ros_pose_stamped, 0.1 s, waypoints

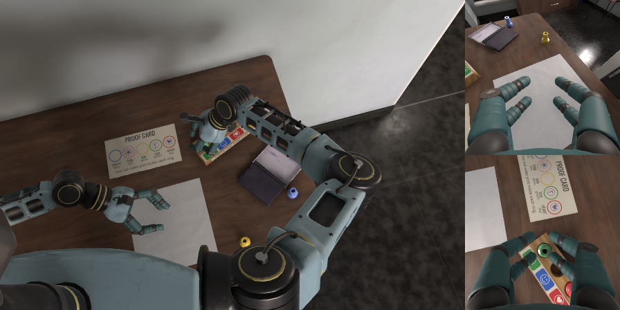R 464 -90 66, -1 49 -87, 100 1 0, 19, tips 19 -17 131, 19 18 131, -19 18 129, -19 -18 129. L 261 10 80, -19 -74 -64, -97 24 0, 36, tips 18 26 131, 19 -26 131, -19 -26 131, -19 26 131. Base. Camera 62 -232 998, 36 5 -93, -3 -100 -7
right_pose: {position: {x: 0.4639, y: -0.0895, z: 0.0664}, orientation: {x: -0.680, y: -0.687, z: -0.179, w: 0.182}}
right_gripper: {position: 0.0189}
right_thumb: {thumb_x: 0.0186, thumb_y: -0.0175, thumb_z: 0.1312}
right_index: {index_x: 0.0186, index_y: 0.0177, index_z: 0.1312}
right_middle: {middle_x: -0.0186, middle_y: 0.0184, middle_z: 0.1292}
right_ring: {ring_x: -0.0186, ring_y: -0.0177, ring_z: 0.1294}
left_pose: {position: {x: 0.2607, y: 0.0103, z: 0.0800}, orientation: {x: 0.556, y: -0.715, z: 0.261, w: 0.334}}
left_gripper: {position: 0.0360}
left_thumb: {thumb_x: 0.0182, thumb_y: 0.0263, thumb_z: 0.1311}
left_index: {index_x: 0.0186, index_y: -0.0259, index_z: 0.1311}
left_middle: {middle_x: -0.0186, middle_y: -0.0257, middle_z: 0.1309}
left_ring: {ring_x: -0.0186, ring_y: 0.0257, ring_z: 0.1309}
base: {forward: 0.0000, left: 0.0000, turn_left: 0.000}

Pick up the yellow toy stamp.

right_pose: {position: {x: 0.3679, y: -0.1309, z: 0.0909}, orientation: {x: -0.680, y: -0.687, z: -0.178, w: 0.183}}
right_gripper: {position: 0.0226}
right_thumb: {thumb_x: 0.0186, thumb_y: -0.0194, thumb_z: 0.1312}
right_index: {index_x: 0.0186, index_y: 0.0195, index_z: 0.1312}
right_middle: {middle_x: -0.0186, middle_y: 0.0193, middle_z: 0.1308}
right_ring: {ring_x: -0.0186, ring_y: -0.0187, ring_z: 0.1304}
left_pose: {position: {x: 0.2605, y: 0.0107, z: 0.0800}, orientation: {x: 0.556, y: -0.715, z: 0.261, w: 0.334}}
left_gripper: {position: 0.0359}
left_thumb: {thumb_x: 0.0191, thumb_y: 0.0262, thumb_z: 0.1312}
left_index: {index_x: 0.0186, index_y: -0.0258, index_z: 0.1311}
left_middle: {middle_x: -0.0186, middle_y: -0.0242, middle_z: 0.1302}
left_ring: {ring_x: -0.0186, ring_y: 0.0251, ring_z: 0.1312}
base: {forward: 0.0004, left: 0.0008, turn_left: 0.000}
